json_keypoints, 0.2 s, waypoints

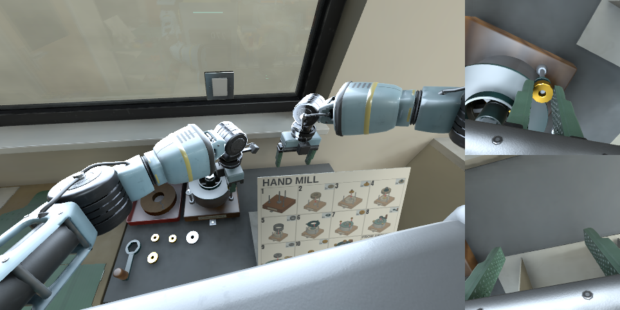R 490 -319 963, -1 -1 -100, -11 -99 1, 98. L 465 -89 922, -1 -1 -100, -100 -10 1, 23. Base. Head -12 45. Camera 104 -17 1436, 69 -15 -71, -21 -98 0
{"right": {"points": [491.3, -317.5, 1082.6, 496.7, -260.2, 961.9, 483.2, -377.8, 963.4]}, "left": {"points": [465.7, -88.1, 1042.3, 443.6, -91.1, 922.5, 486.4, -87.0, 922.2]}, "base": [0.0, 0.0, 0.000], "head": [-0.210, 0.785]}

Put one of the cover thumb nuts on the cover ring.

{"right": {"points": [491.2, -317.1, 1083.1, 496.8, -259.9, 962.2, 483.4, -377.5, 963.9]}, "left": {"points": [466.2, -87.8, 1042.5, 449.8, -82.2, 922.7, 480.5, -94.3, 922.4]}, "base": [-0.2, 0.1, 0.000], "head": [-0.208, 0.785]}
